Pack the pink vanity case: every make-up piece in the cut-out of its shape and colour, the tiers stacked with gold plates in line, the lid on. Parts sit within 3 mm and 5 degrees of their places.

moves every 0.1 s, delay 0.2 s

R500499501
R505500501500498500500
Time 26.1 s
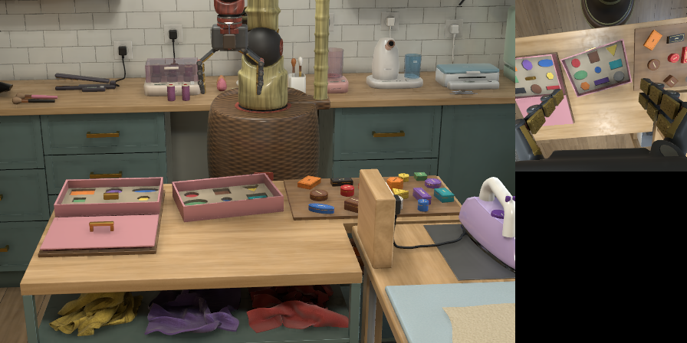C519 R484627767500600499600500500132e501513861

R512503502500495500500
R524508502501489500500
R535512502501483500500
R544515502500476500500
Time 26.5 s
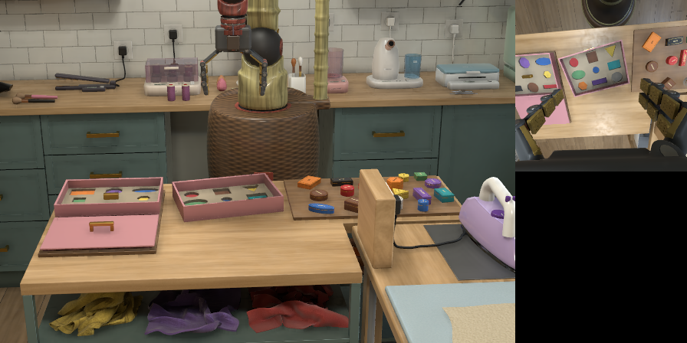C519 R489629767500600500600500507132e502513860

R547516502499470499500
R548516502499465499500
R548517502500464499500
R547517502500464499500
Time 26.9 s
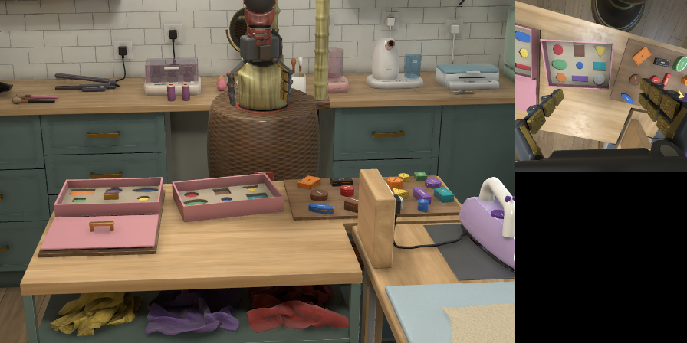C519 R507636768499600500589501545132e505514858

R547517501500464499500
R547517502500464498500
R548517502500464498500
R547517502500465498500
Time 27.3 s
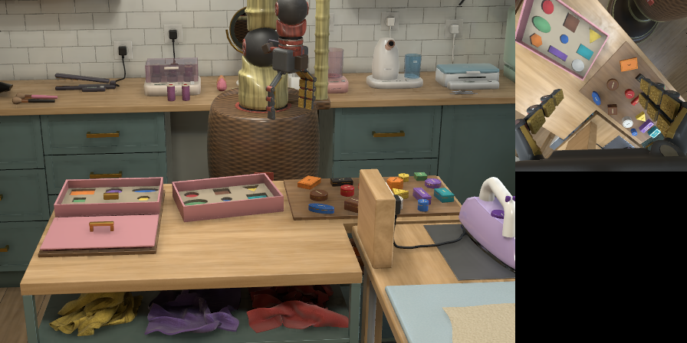C519 R527643768499600500556501583132e511516853

R547516502500467499500
R545515501500473499500
R542514501500480499500
R534512501500488498500
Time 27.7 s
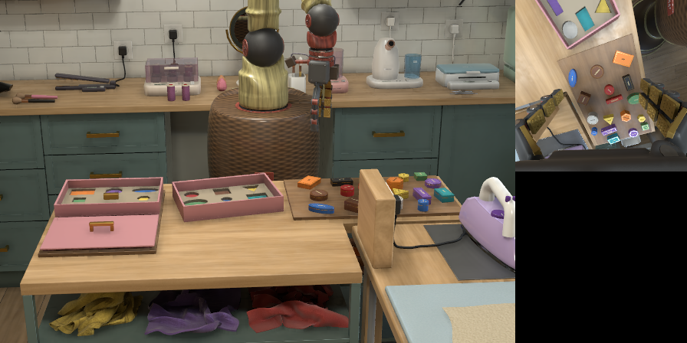C519 R547651769499600500513500599132e518519847

R524508501500494498500
R513504501
hold
R500498501499500499500
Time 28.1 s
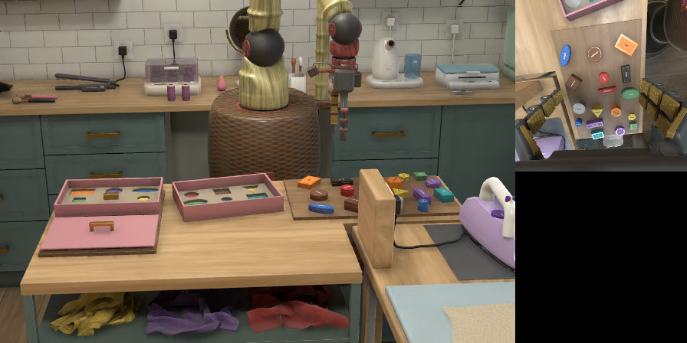C519 R558655769499600501502500600132e523522844

hold
hold
hold
hold
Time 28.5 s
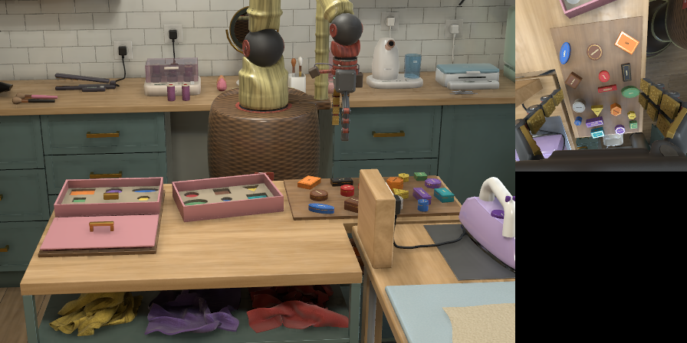C519 R558655769500600500502500600132e523521844

R498498501
R498497502
hold
hold
hold
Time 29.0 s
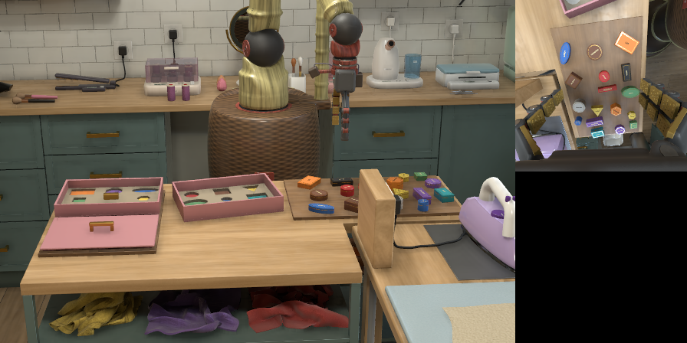C519 R558655769500600500502500600132e523521844

R499500501500500500460
R500508502500500500460
R502519503500500500460
R505535504
R507546504
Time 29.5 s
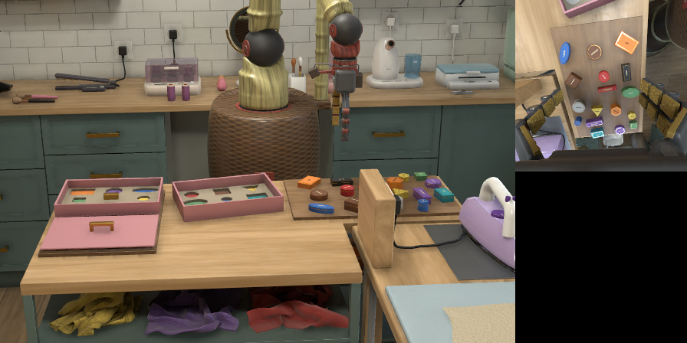C519 R558657769500600500502500600132e524523842

R507551505500500500460
R507547505500499499460
R505536505499499499460
R503524504499500499460
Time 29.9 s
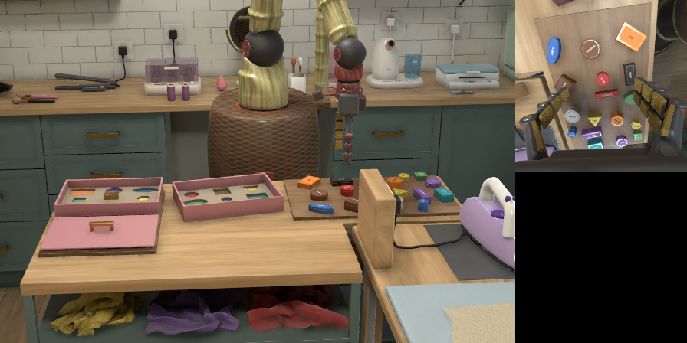C519 R562676770499600501502499600108e531531832

R501510502499500499460
R499503501500500499467
hold
R499499501500500500500
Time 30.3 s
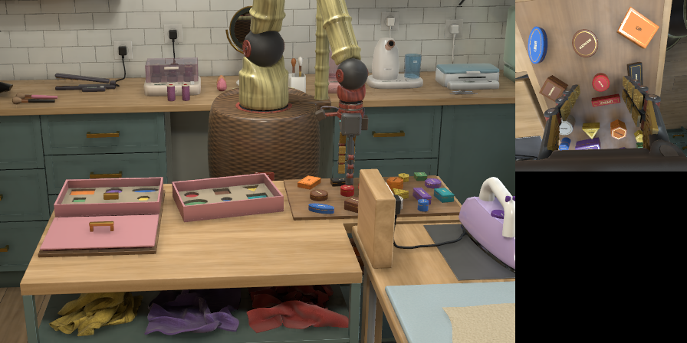C519 R563685771500600500501500600071e533534829

hold
hold
hold
R499505501
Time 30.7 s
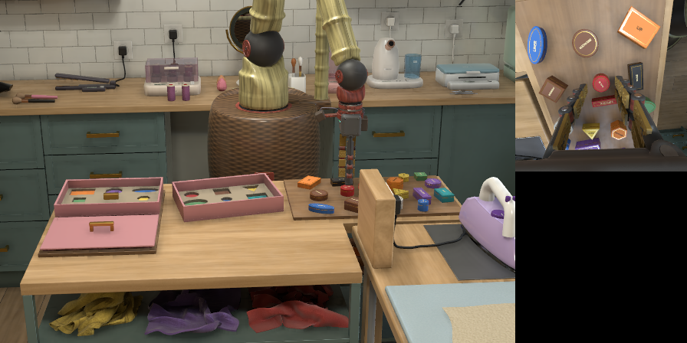C519 R563685771500600500501500600052e533534829

R499512501
R499515502
R500511501499500500480
R499506501
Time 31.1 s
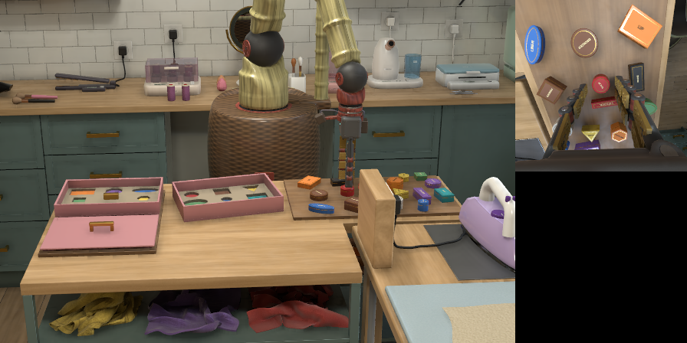C519 R563689771500600501501499600052e534537826

R499503501
hold
hold
hold
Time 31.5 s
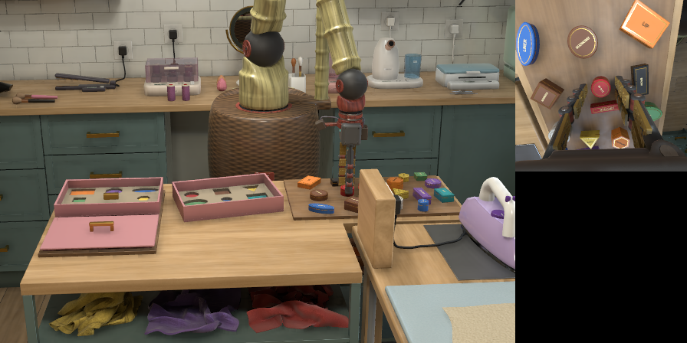C519 R563692771500600500501500600051e535538825

hold
hold
hold
R499499501500500500493
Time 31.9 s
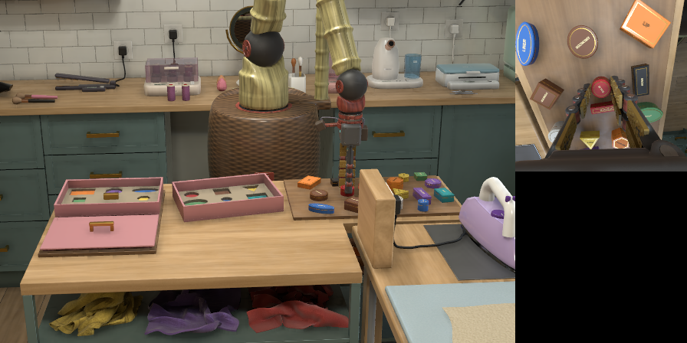C519 R563692771500600500501500600036e535538825

R499499501500500500504
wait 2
R498489501
R494479501
R481470501500502499500
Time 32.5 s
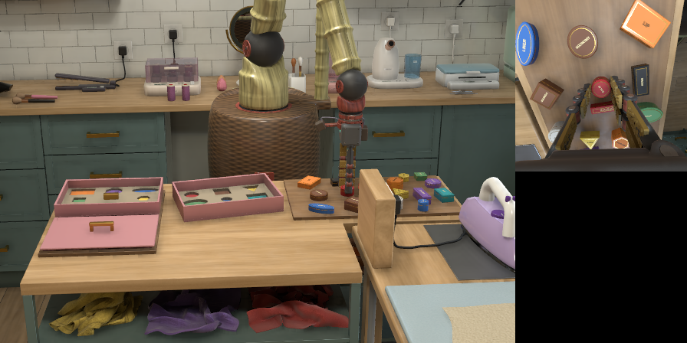C519 R563691771500600500501500600036e535537826

R465470502500503500500
R451476501500507500500
R443486501501511501500
R440495501501517501500
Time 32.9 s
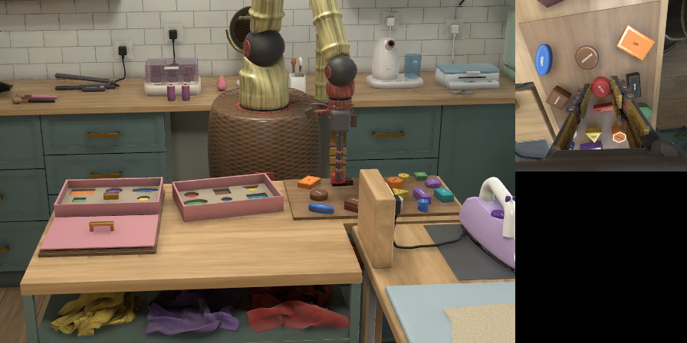C519 R551680771501600499506501600036e525530833

R440498500500522501500
R440500502500525501500
R440500501500527501500
R440501502500528501500
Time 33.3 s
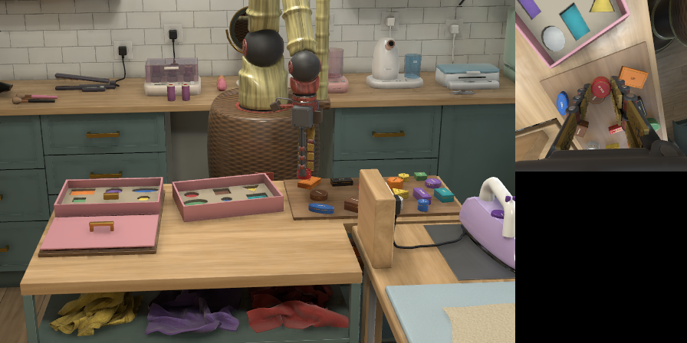C519 R527679771501600500533500594036e514528834

R439501501500528502500
R439500501500528502500
R439500500500529501500
R440501500500529501500
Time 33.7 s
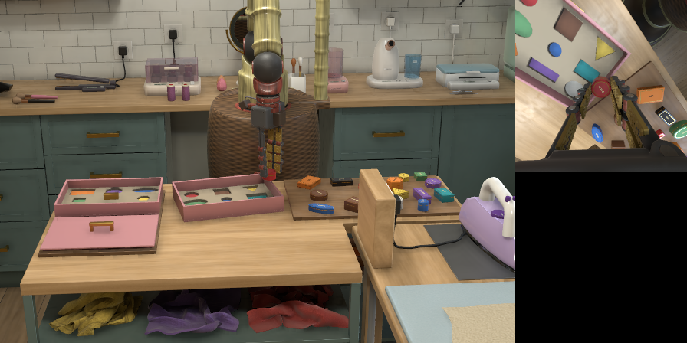C519 R503680771501600500567500575036e503528834

R439501501501528501500
R439501501501525502500
R440501501500523502500
R445500500500518502500
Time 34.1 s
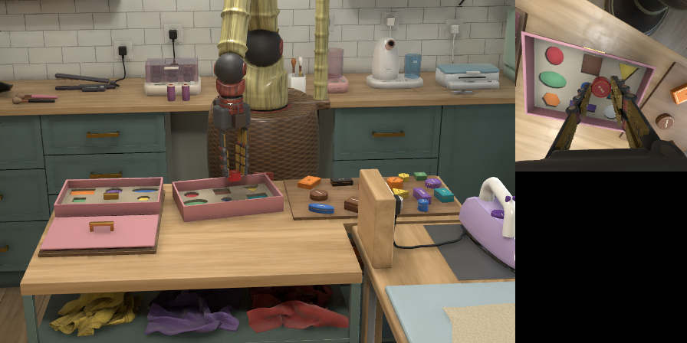C519 R478681770501600500590499544036e492529833

R451500501500513501500
R462500500500507501500
R474500501500504501500
R487500501
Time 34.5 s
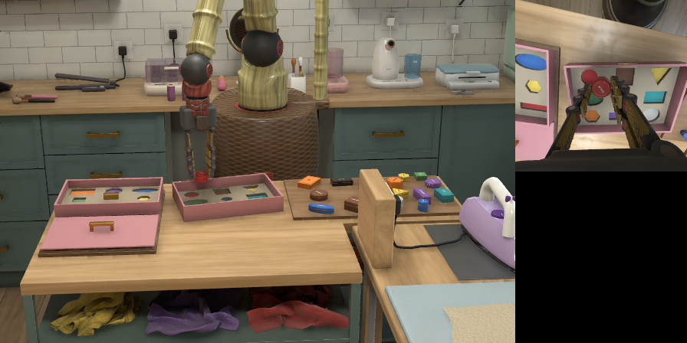C519 R458681770501600500597499526036e483531832

hold
hold
hold
hold
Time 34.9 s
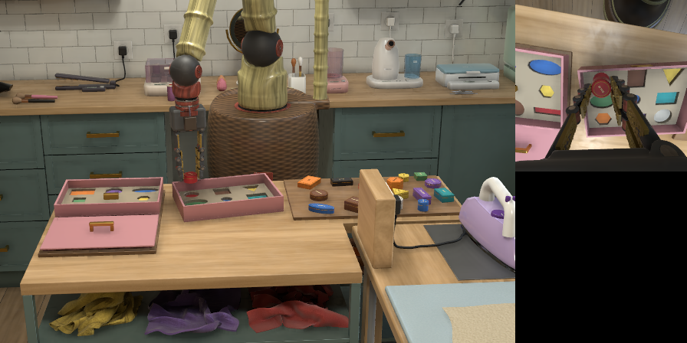C519 R455682770500600500597500525036e481532831

hold
hold
R502498501
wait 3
R500508500
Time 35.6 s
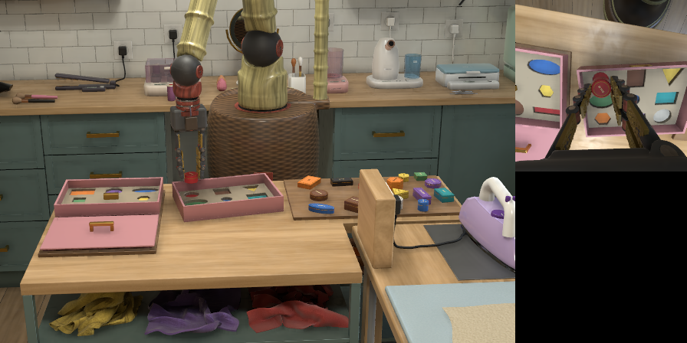C519 R455682770500600500597500525036e481532831

R500517499
R500521499
R500518499
R500513501
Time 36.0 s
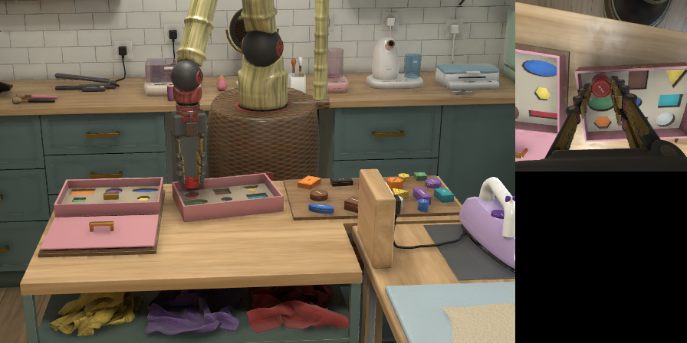C519 R455687770500600500597499525036e480535827

R501509503
R501504502
R501503501500500500510
R501501501500500500505
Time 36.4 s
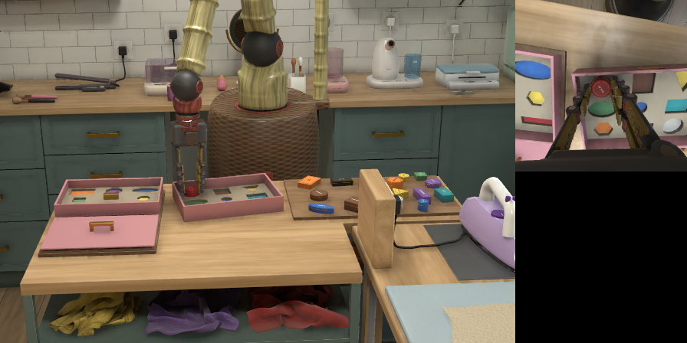C519 R455692770500600500597500524036e479537825

R501500501
hold
hold
hold
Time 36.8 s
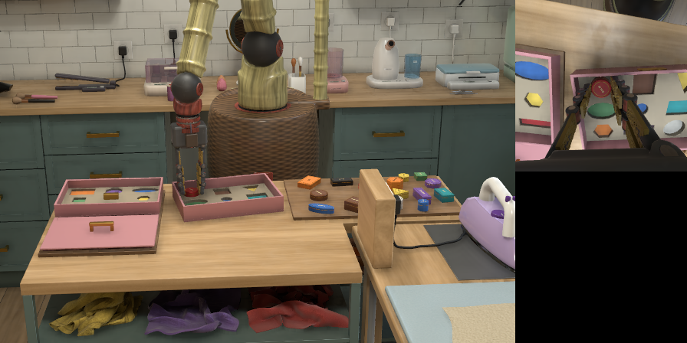C519 R455693770500600500597500524041e478538824

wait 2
R500490501
R503480500500500500521
R515472498
R531472496
